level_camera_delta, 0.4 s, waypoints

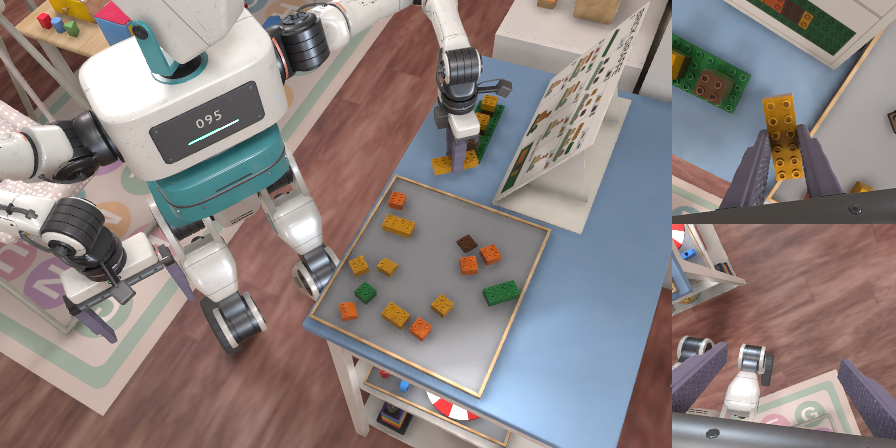R -405 839 415, 0 100 0, -86 0 -50, 128. L 147 990 818, 1 100 -1, 18 -1 -98, 30. Camera 1829, -9 82 56, 99 11 0

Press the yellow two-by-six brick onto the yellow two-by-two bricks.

R500500500500500500500 L523497596501443501470
